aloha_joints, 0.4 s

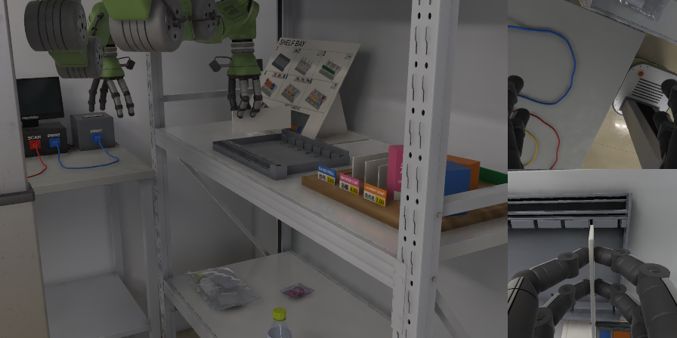R joints -44 37 44 17 41 -125 -3, 501 189 99, 0 -6 -100, -1 100 -6, 0, tips 18 -7 145, 18 6 145, -18 6 146, -18 -7 146. L joints 64 -33 85 60 59 -146 102, 239 525 81, 0 0 -100, 31 -95 0, 126, tips 18 74 147, 18 -74 147, -18 -74 147, -18 74 147. Torso joints 826. Base. Camera -166 -1137 359, 45 85 -27, 89 -46 -1
[1.125, -0.569, 1.480, 1.039, 1.022, -2.542, 1.785, 1.00, 0.018, 0.074, 0.147, 0.018, -0.074, 0.147, -0.018, -0.074, 0.147, -0.018, 0.074, 0.147, -0.762, 0.647, 0.764, 0.298, 0.722, -2.184, -0.056, 0.00, 0.018, -0.007, 0.145, 0.018, 0.006, 0.145, -0.018, 0.006, 0.146, -0.018, -0.007, 0.146, 0.826, 0.000, 0.000, 0.000]

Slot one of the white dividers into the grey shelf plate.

[1.124, -0.573, 1.483, 1.041, 1.023, -2.544, 1.787, 1.00, 0.018, 0.074, 0.147, 0.018, -0.074, 0.147, -0.018, -0.074, 0.147, -0.018, 0.074, 0.147, -0.812, 0.784, 0.572, 0.278, 0.648, -2.056, -0.077, 0.00, 0.018, 0.023, 0.124, 0.018, -0.036, 0.112, -0.018, -0.036, 0.112, -0.018, 0.036, 0.111, 0.826, 0.000, 0.000, 0.000]
